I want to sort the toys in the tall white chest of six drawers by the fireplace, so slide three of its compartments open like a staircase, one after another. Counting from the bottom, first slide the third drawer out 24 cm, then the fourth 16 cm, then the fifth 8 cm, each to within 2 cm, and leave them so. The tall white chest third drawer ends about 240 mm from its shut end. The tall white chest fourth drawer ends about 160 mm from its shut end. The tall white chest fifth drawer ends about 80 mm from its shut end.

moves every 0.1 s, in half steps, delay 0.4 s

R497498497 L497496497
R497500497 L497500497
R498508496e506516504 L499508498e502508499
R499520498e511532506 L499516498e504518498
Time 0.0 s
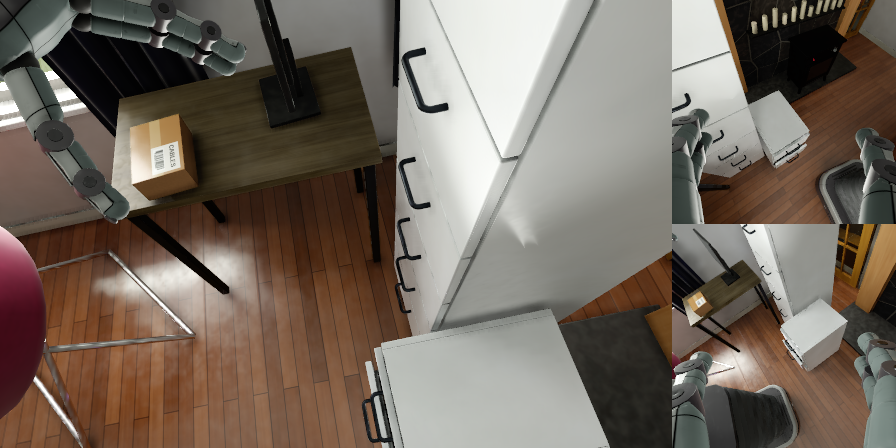C563 R495545150514567573591520464126t500425646i512574647m488574647e452571045 L462556300568566467458498409126t500575645i512426647m488426647e344566300

R501532497e514542507 L501526497e503528497
R501534497e514546507 L501534497e503534497
R499542498e512550503 L498542496e499538494
R497546497e512552501 L497546497e499540492
R497540497501500502500e513548501 L497540497501500502500e504538494
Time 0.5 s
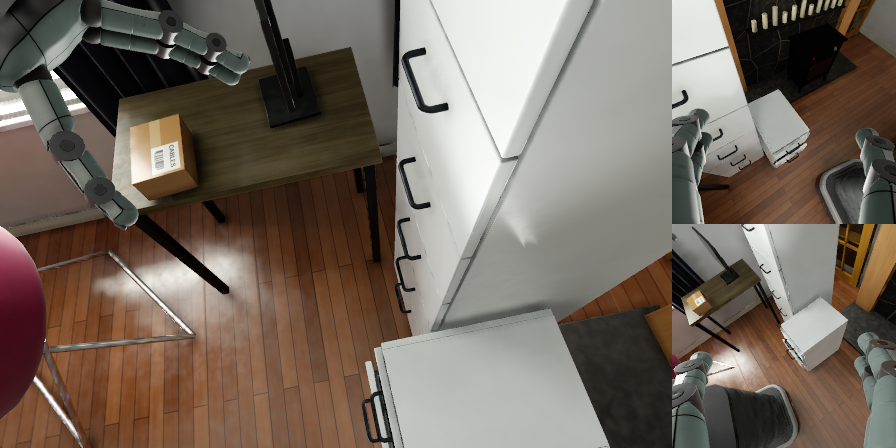C563 R495549150514567573591520465126t500425646i512574647m488574647e453575046 L462559300568566467458498409126t500575645i512426647m488426647e344568299

R498536496e514546502 L498536496e507540495
R498540496e516550502 L498538496e507542495
R499538498e517548503 L499536498e506544493
R497544499e516552502 L497542499e506546493
R497540497e516548502 L497540497e506544493
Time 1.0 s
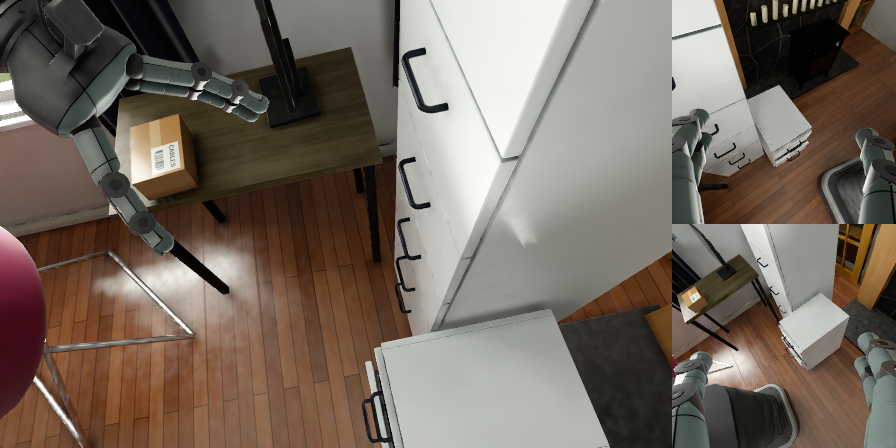C563 R496561150513567573591521464126t500425646i512574647m488574647e457589046 L463572300567567467458498409126t500575645i512426647m488426647e344578297

R497536497e516546502 L497536497e506542495
R498532496e516542502 L497532497e508538494
R497534497e519544503 L498534496e508540494
R497538497e519548503 L498536496e510544493
R499538498e519546503 L499534498e511544495
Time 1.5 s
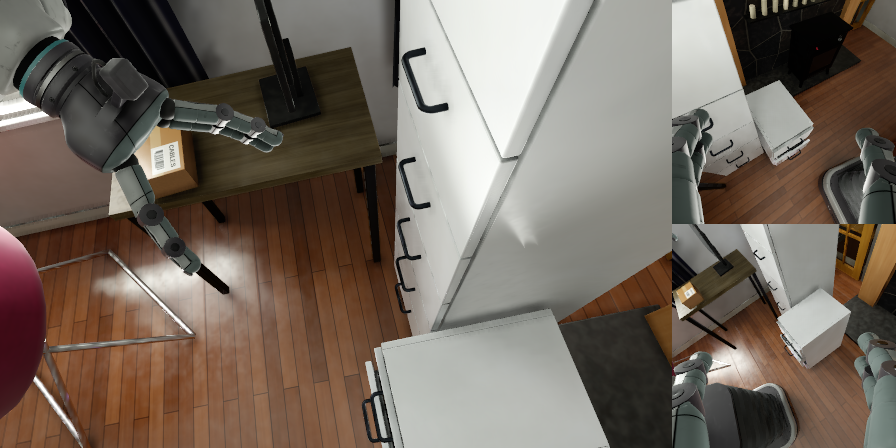C563 R496573150513567573591521464126t500425646i512574647m488574647e461603046 L463584300567567467458498409126t500575645i512426647m488426647e345590295

R499538498e518546501 L497536499e510544493
R497534497e521542502 L497534499e510544493
R497538497e521548502 L497538497e512548492
R497540497e523548503 L497538497e513550494
R497538497e523546503 L497536497e513550494
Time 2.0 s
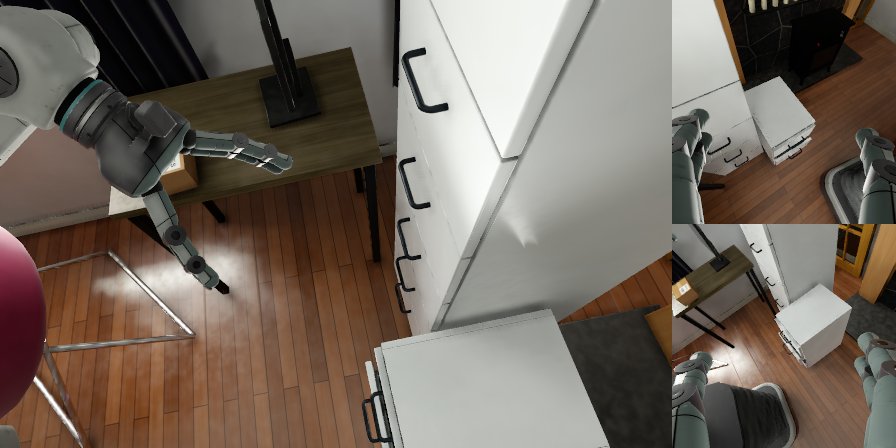C563 R497584149513567573591521464126t500425646i512574647m488574647e465615046 L463594300567567467458498409126t500575645i512426647m488426647e347602293

R495536498e524548504 L497536497e515552493
R496534500e524546504 L497536497e515552493
R495534498e524544504 L495536498e515552495
R495532498e523544503 L495532498e515552495
R495526498e525538506 L495526498e518550496
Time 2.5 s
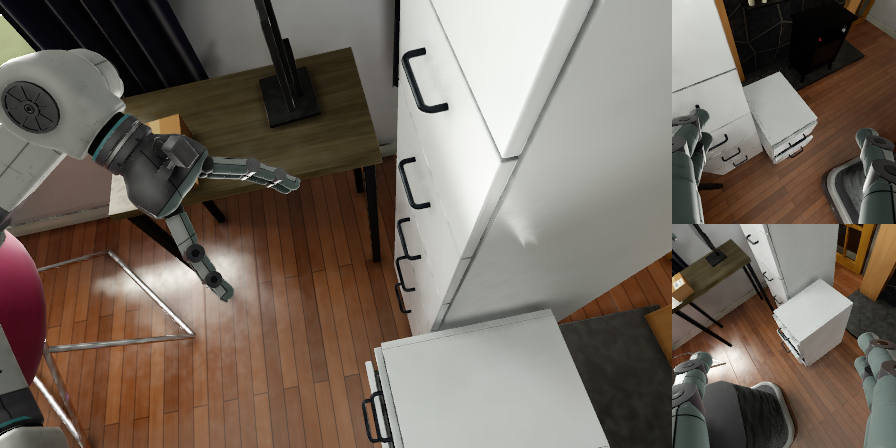C563 R497595149513567573591521464126t500425646i512574647m488574647e471628046 L463606300567567467458498409126t500575645i512426647m488426647e349616291

R492518497499500498500e526530508 L493518499e520546500
R492506497e515516504 L493506499499500498500e516532501
R492498497 Le508516503
L494496496
L496498497
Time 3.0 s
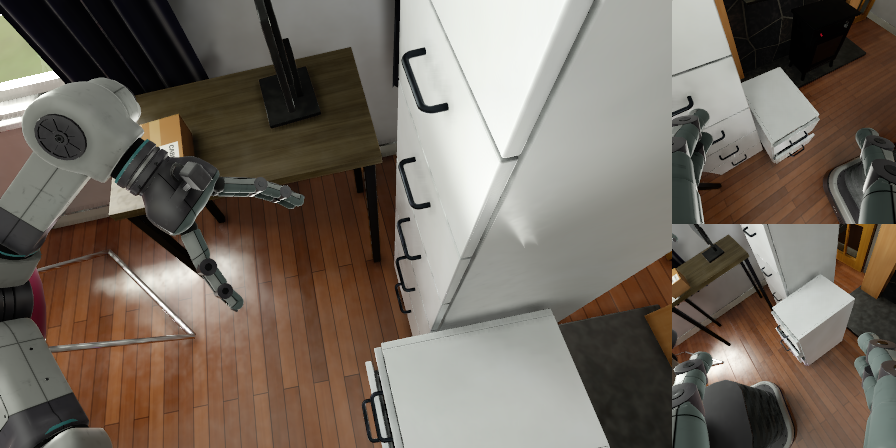C563 R496605150513567573591521464126t500425646i512574647m488574647e478639047 L463615300567567467458498409126t500575645i512426647m488426647e353631289

R501502497
hold
L502504499t500496500i500504500m500504500
L504512505496494500500t500490500i500510500m500510500
L508520512491488500500t500488500i500512500m500512500e505520506
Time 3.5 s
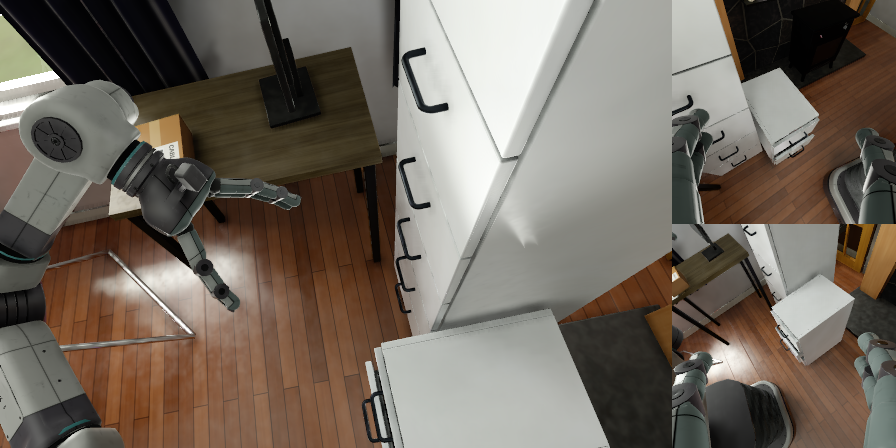C563 R495604149514567573591520464126t500425646i512574647m488574647e480641048 L461615300568566467458498409126t500575645i512426647m488426647e354635289

L513532518487482502500t500490500i500511500m500511500e507532510
L517542523484478503500t500492500i500511500m500511500e502524504
L522552527479474503500t500494500i500511500m500511500e493512494
L522556527478472504500t500495500i500511500m500511500
L518556529478472504500t500494500i500511500m500511500
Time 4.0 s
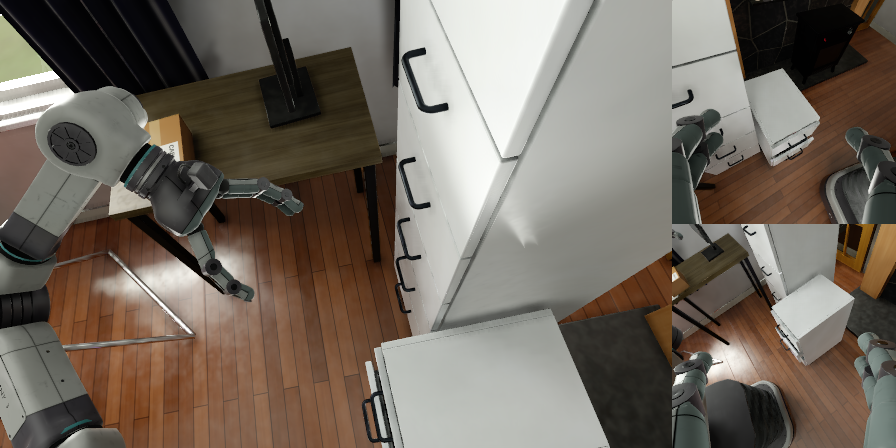C563 R495605149514567573591520464126t500425646i512574647m488574647e480641048 L464619302570564468464493407110t500564646i512437647m488437647e354637289

L517556532479472503500t500493500i500511500m500511500
L517558532478472501500t500492500i500511500m500511500
L518560529477470502500t500491500i500512500m500512500
L516558530478470504500t500491500i500512500m500512500
L514556529479472503500t500491500i500512500m500512500
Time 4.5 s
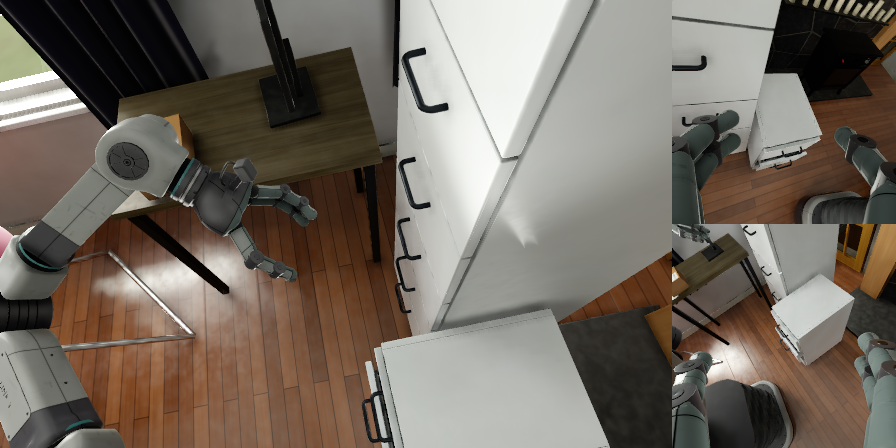C563 R495605149514567573591520464126t500425646i512574647m488574647e479641048 L470634310575561473488473404083t500554646i512454647m488454647e352642287

L514558529479472503500t500491500i500506500m500506500
L514560529478472504500t500489500i500505500m500505500
L515560531478470504500t500488500
L515558528479470503500t500495499i500505499m500505499
L515560526479470503500i500501500m500501500
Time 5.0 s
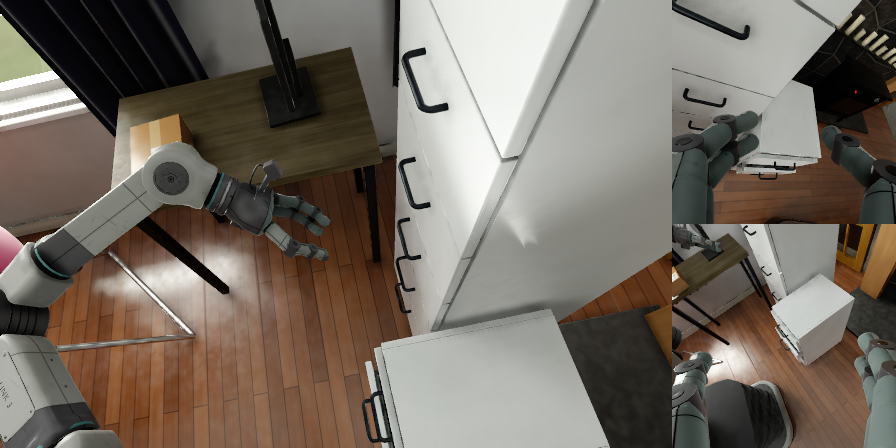C563 R495605149514567573591520464126t500425646i512574647m488574647e479641048 L475651319579558482514453413053t500541646i512471647m488471647e350643285

L515558526479472503500t500497500
L515560528477472502500
L515560526477472502500t500497500i500499500m500499500
L516560525478470504500
L518558525479470503500
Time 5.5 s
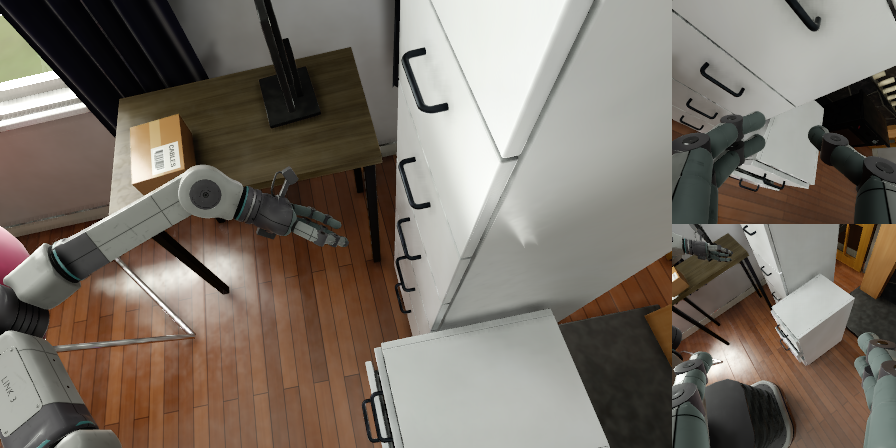C563 R495605149514567573591520464126t500425646i512574647m488574647e479641048 L479666327581558490536439429038t500531645i512475647m488475647e350642286

L519560522479472503500
L521560521478472504500
L524558522478470504500
L527556520479470503500
L531556519479472503500
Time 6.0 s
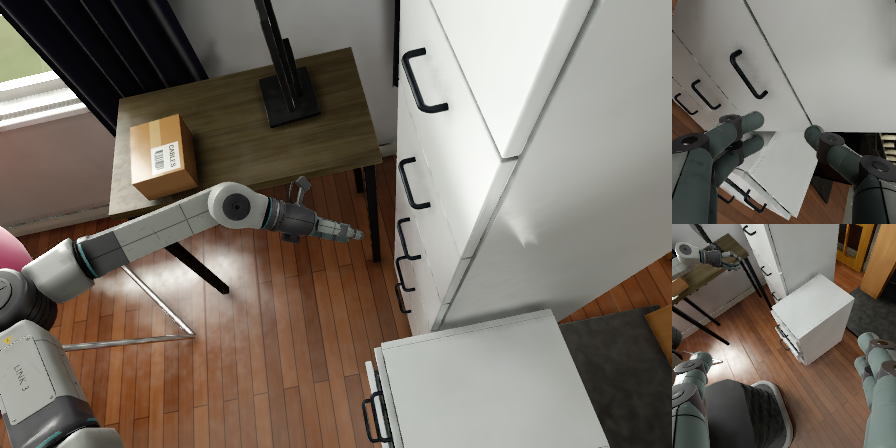C563 R495605149514567573591520464126t500425646i512574647m488574647e479641048 L485686336580559500554427459036t500527645i512474647m488474647e354641289

L533556518478472504500
L536554516477470502500
L539552512481474502500
L541546512490484502500
L537540509
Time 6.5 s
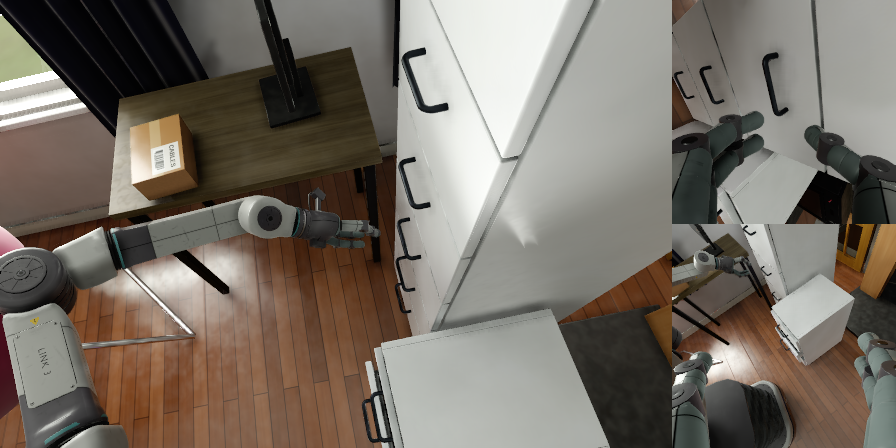C563 R495605149514567573591520464126t500425646i512574647m488574647e479641048 L491701341578563508563423488036t500527645i512474647m488474647e364638297

L529528506
L519516502500500500500
hold
hold
hold
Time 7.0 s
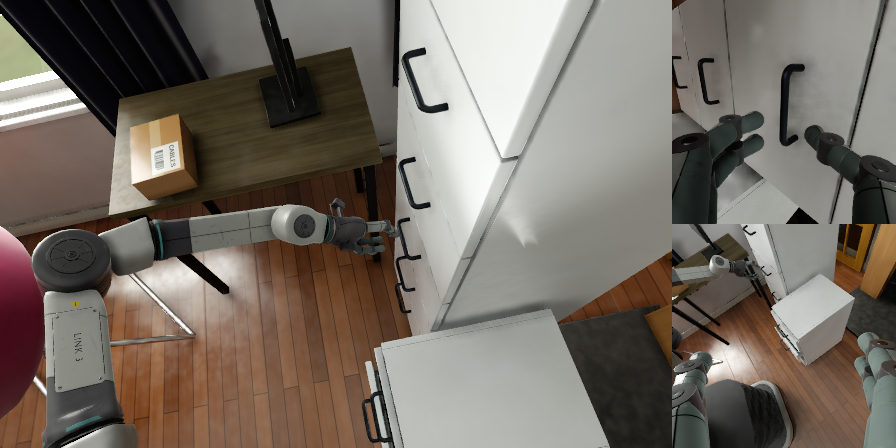C563 R495605149514567573591520464126t500425646i512574647m488574647e479641047 L502716345574566512565425510036t500527645i512474647m488474647e378639304

hold
L500496500
Lt500499500i500502500m500502500
L508506503t500495500i500505500m500505500
L521518508i500505500m500505500
L530524508t500495500i500505500m500505500
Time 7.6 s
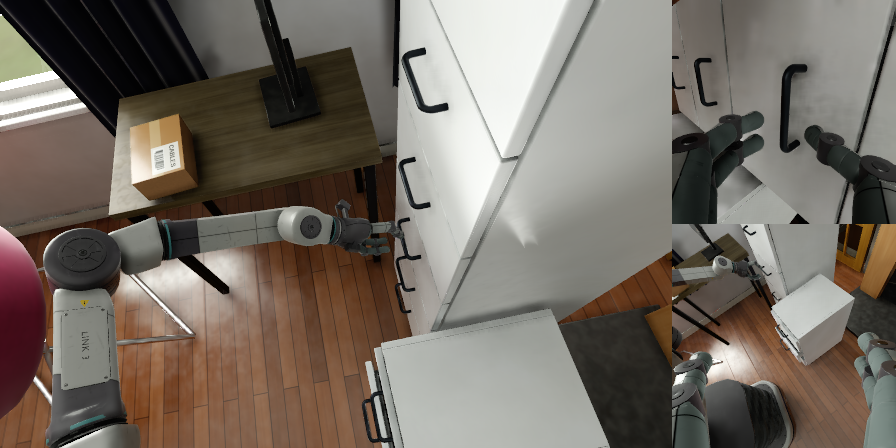C563 R495605149514567573591520464126t500425646i512574647m488574647e479641047 L505718346574566512565425511036t500527645i512474647m488474647e381641305

L529524506500498500500t500495500i500505500m500505500
L522518505t500495500i500505500m500505500
L512510503t500495500i500505500m500505500
L504502500t500495500i500506500m500506500
Lt500495500i500506500m500506500
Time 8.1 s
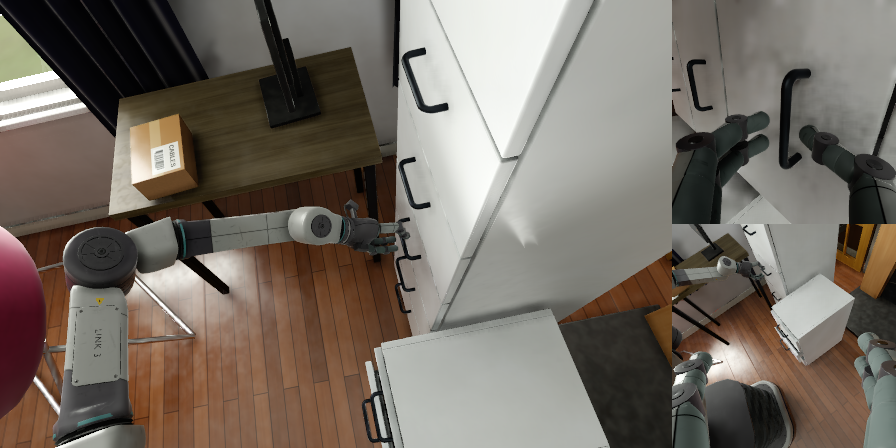C563 R495605149514567573591520464126t500425646i512574647m488574647e479641047 L510723348574566512565425511025t500522645i512480647m488480647e386644307

Lt500495500i500506500m500506500
Lt500495500i500506500m500506500
Lt500495500i500506500m500506500
Lt500495500i500506500m500506500
Lt500495498i500504498m500504498
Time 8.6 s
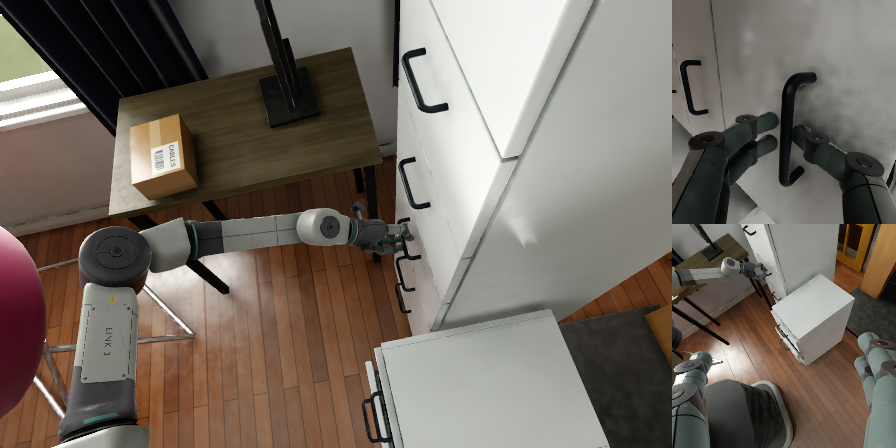C563 R495605149514567573591520464126t500425646i512574647m488574647e479641047 L513726348574566513565425511009t500514645i512488647m488488647e390646308

Lt500486492i500509494m500509494
Lt500477485i500516490m500516490
Lt500474483i500518489m500519489
Lt500477485m500517491
Lt500478486i500516491
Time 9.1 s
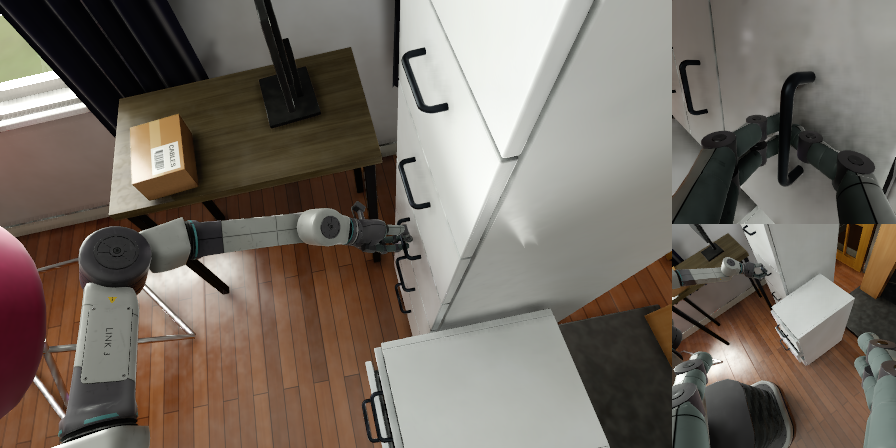C563 R495605149514567573591520464126t500425646i512574647m488574647e479641047 L513725348574566513565425511000t500509645i512496646m488495646e390646308

Lt500478486i500517491m500516491
L488494497
L483494497
L480494496m500517491
L473494495
L463494493
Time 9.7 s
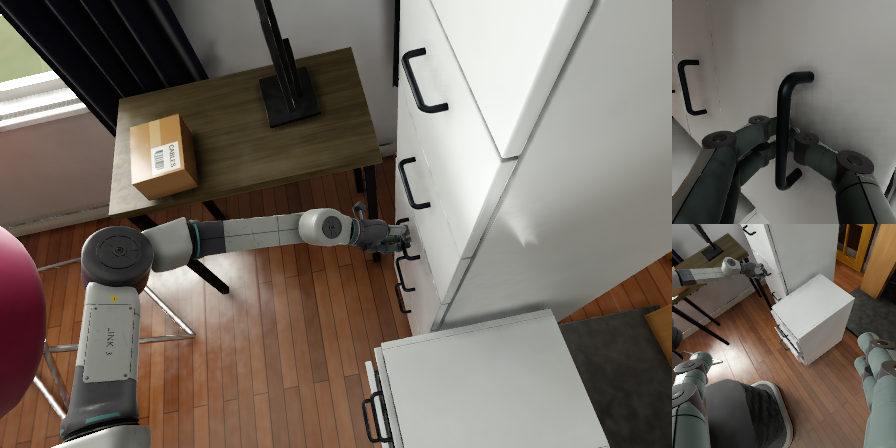C563 R495605149514567573591520464126t500425646i512574647m488574647e479641047 L514726348574566513565425511000t500505642i512499644m488499644e391646308

L449494491
L439494489t500477485
L428494488
L416494487
L406494485m500517490
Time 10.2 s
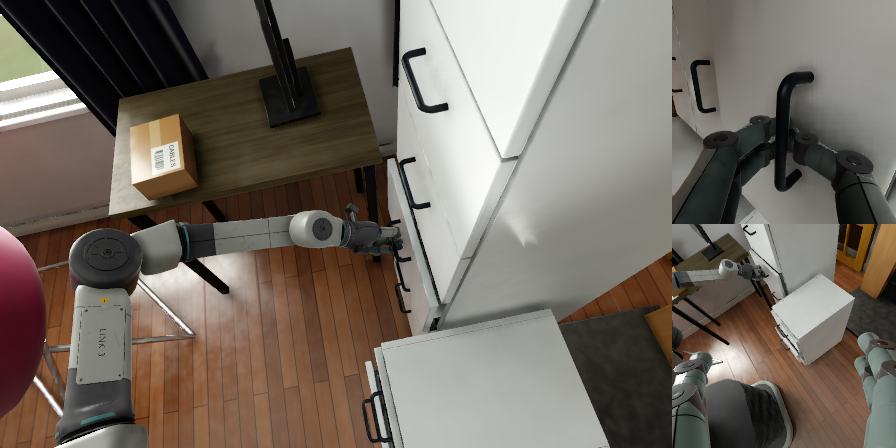C563 R495605150514567573591520464126t500425646i512574647m488574647e479641047 L508726347574566513565425511000t500504642i512500644m488500644e386645307

L401494483
L401494483
L399494483
L406494485
L416494487
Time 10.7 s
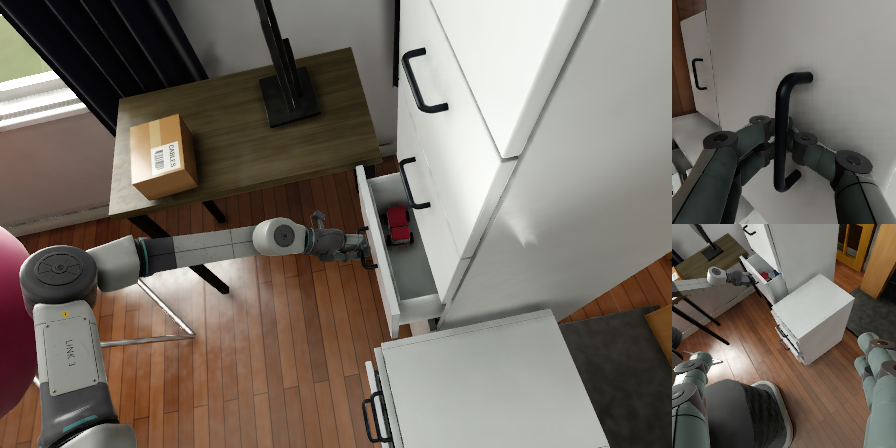C563 R495605149514567573591520464126t500425646i512574647m488574647e479641047 L487726344574566513565425511000t500503642i512499644m488499644e369645300

L428494488t500478486i500517490
L440494491
L455494495
L467494496
L481494498
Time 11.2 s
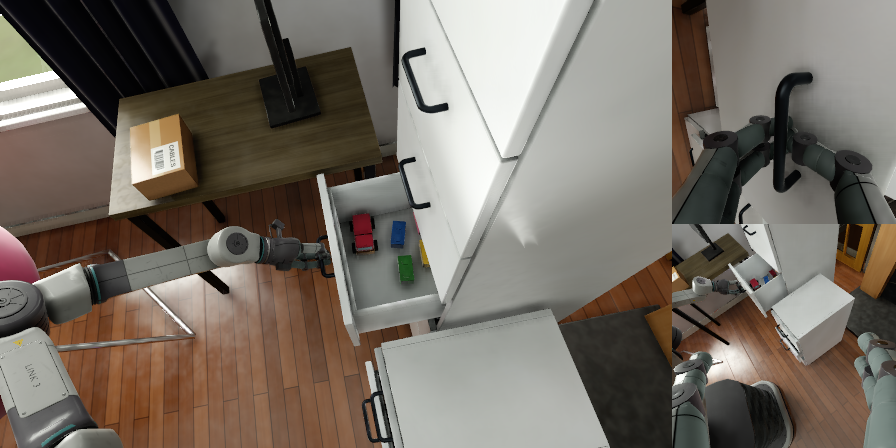C563 R495605149514567573591520464126t500425646i512574647m488574647e479641047 L464726340574566513565425511000t500503642i512499644m488500644e351646286

hold
hold
L493494499t500481488i500514492m500514492
L491494500t500494497i500503498m500503498
L488494499t500506502i500494502m500494502
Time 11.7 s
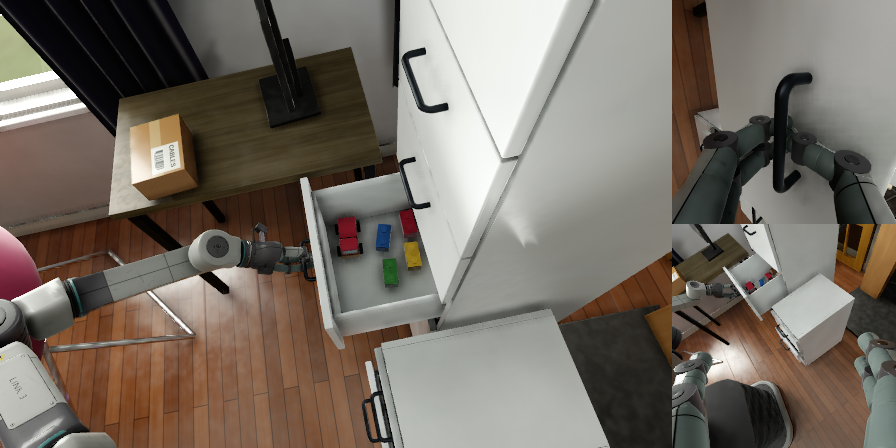C563 R495605149514567573591520464126t500425646i512574647m488574647e479641048 L456726338574566513565425511000t500502642i512499644m488499644e344647279

L488494499t500512502i500488502m500488502
L488492499t500517502i500484502m500484502
L488488497t500515501m500487501
L482480495t500507501i500492501e499462498
L474472497e503430501
L475458512m500498500e506432504
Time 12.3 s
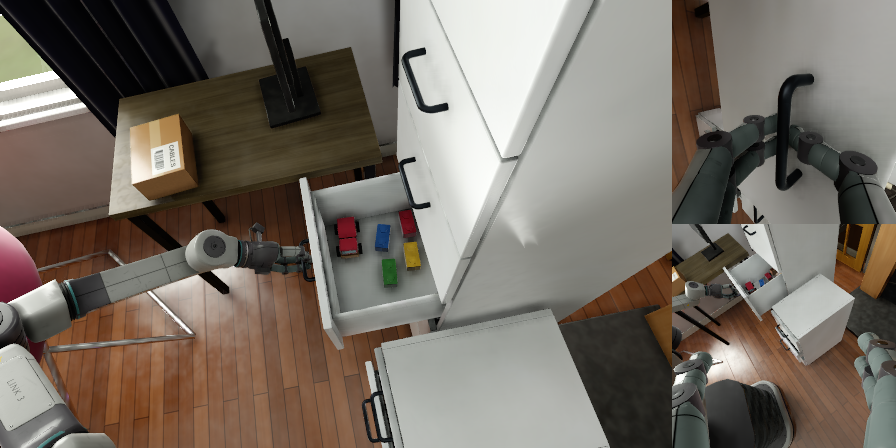C563 R495605149514567573591520464126t500425646i512574647m488574647e479641048 L454725338574566513565425511002t500511644i512491645m488491646e343647278

L482442533501500497500e510446506
L501426539
L518410538501500497500
L533404533
L540404528501500497500
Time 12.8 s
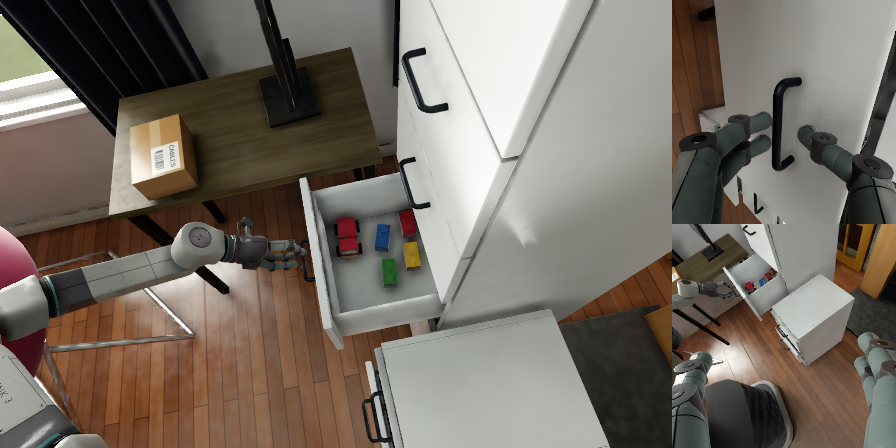C563 R495605149514567573591520464126t500425646i512574647m488574647e480641048 L449718340574566513565425511023t500521645i512481647m488481646e343635277

L546404522
L551404520501500497500
L557406517
L559412512501500497500
L565414507500500496500
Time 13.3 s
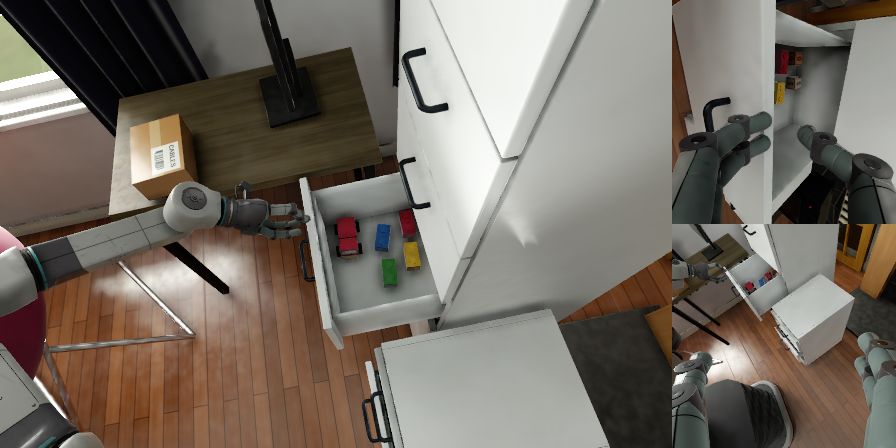C563 R495605149514567573591520464126t500425646i512574647m488574647e480641048 L456694350575564513564424511023t500521646i512481647m488480646e348622280

L570418502
L574422498
L579432494501500497500
L586446486
L590462480501498497500
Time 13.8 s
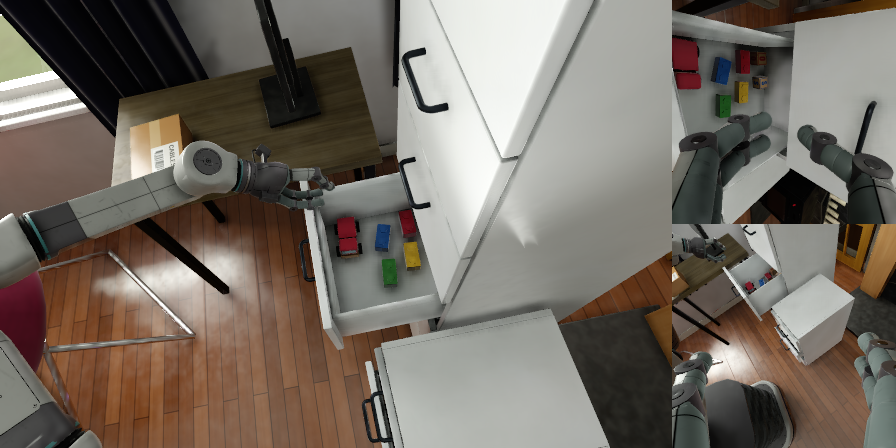C563 R495605149514567573591520464126t500425646i512574647m488574647e480641048 L474670354577563513562422511023t500521646i512481647m488480646e358610284

L586484477
L577506477
L559518485
L545520492
L527516496
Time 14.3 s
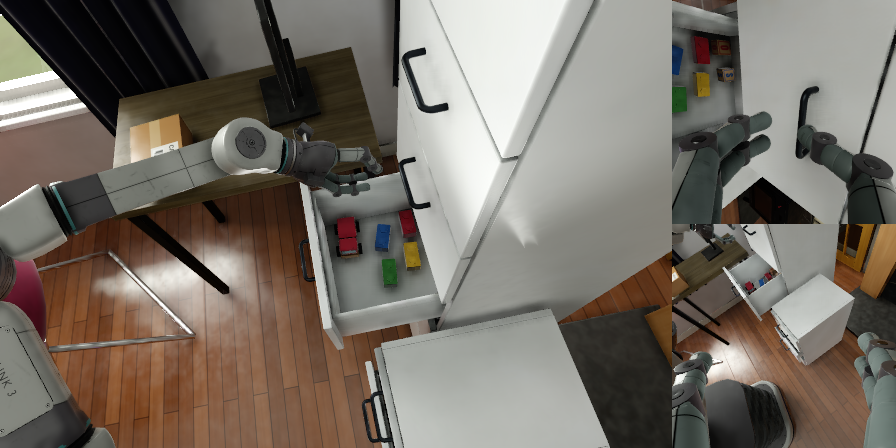C563 R495605149514567573591520464126t500425646i512574647m488574647e479641048 L498657351577562513561422511023t500521646i512481647m488480646e373601289

L514508498
hold
L499496498
L497496499
hold
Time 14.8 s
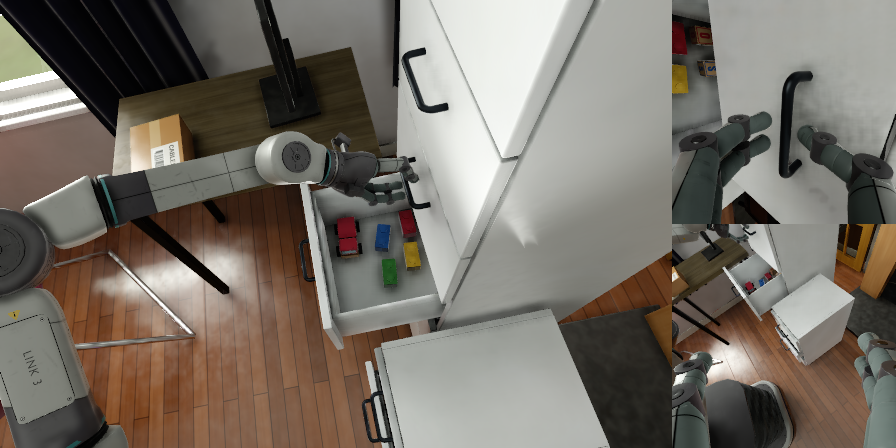C563 R495605150514567573591520464126t500425646i512574647m488574647e479641048 L511662348577562514561421511023t500521646i512481647m488480646e384602295

hold
hold
L496494497
L496492495
hold
L496494497
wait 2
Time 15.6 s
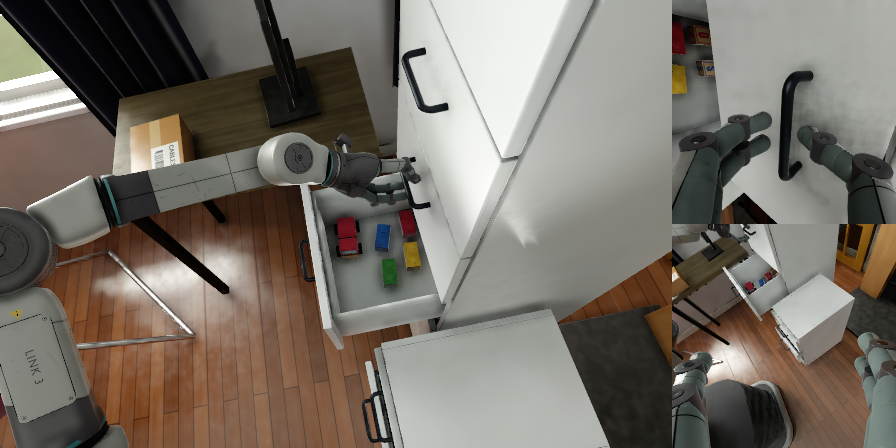C563 R495605149514567573591520464126t500425646i512574647m488574647e479641048 L512662348577562514561421511023t500521646i512481647m488480646e385602296

L503502501t500497500i500504500m500503500
L507506501t500495500i500505500m500505500
L505504502t500495500i500505500
Lt500495500i500505500m500505500
Lt500495500i500505500m500505500
Lt500495500i500505500m500505500
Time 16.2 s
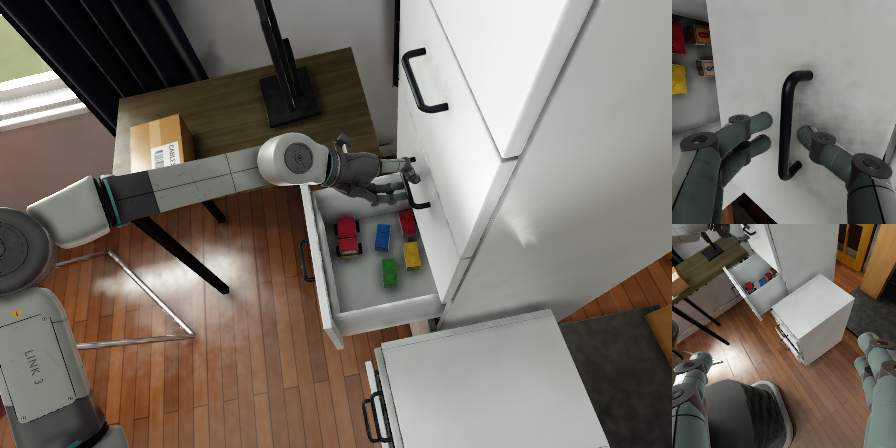C563 R495605149514567573591520464126t500425646i512574647m488574647e479641048 L512663348577562514561421511020t500519646i512483647m488482646e385602296

Lt500495500i500506500m500505500
L498496496t500497500i500506500m500505500
Lt500501500i500505500m500505500
Lt500499500i500501500m500502500
Lt500490496i500506497m500505497
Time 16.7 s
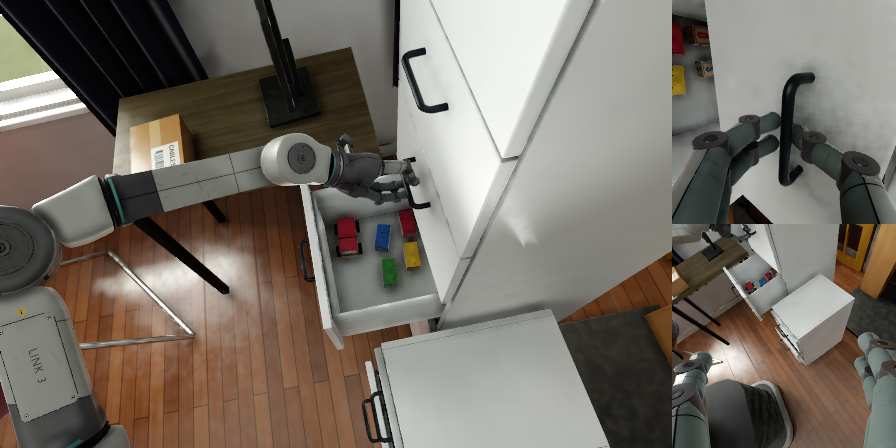C563 R495605149514567573591520464126t500425646i512574647m488574647e479641048 L513663349577562514561421511005t500512646i512490647m488489647e386603296

L495496498t500479489i500513492m500512493
L492496497t500471482i500521488m500519489
L485496496t500472481i500520488m500519489e499496498
L478494495t500473483m500517491e493494494
L465494492i500517490e485496492
L451494490i500518490m500516491e472498489
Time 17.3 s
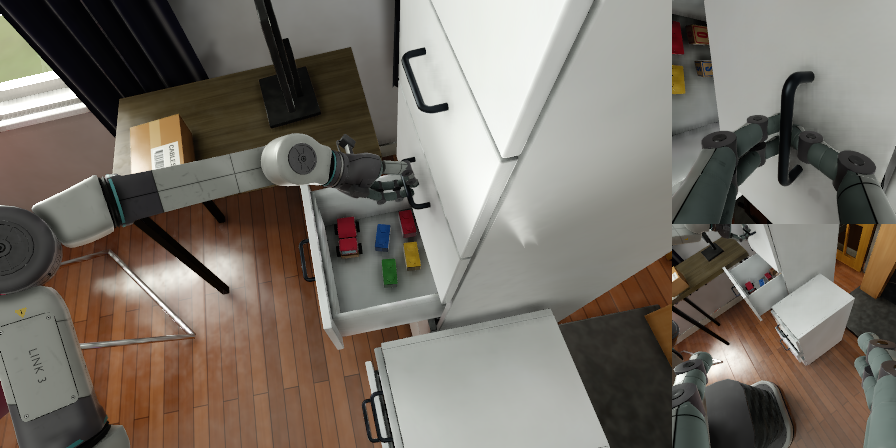C563 R495605149514567573591520464126t500425646i512574647m488574647e479641048 L513663348577562514561421511000t500509645i512497645m488496645e386603296

L434492487e458498482
L426492489m500516491e451498477
L423494488i500518490e447500472
L416494486e442500466
R499498498 L412494486e439502460
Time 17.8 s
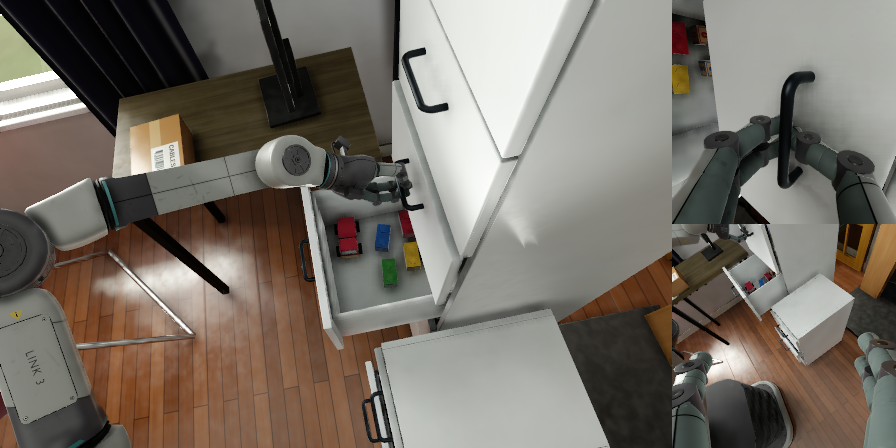C563 R496605150514567573591520464126t500425646i512574647m488574647e479641047 L511664348577562514561421511000t500507644i512499644m488499644e382602294

L416494487e444502462
L430494489e456502468
L443494492e467502473
R499500498 L457494494e480502481
L471494496e488500488
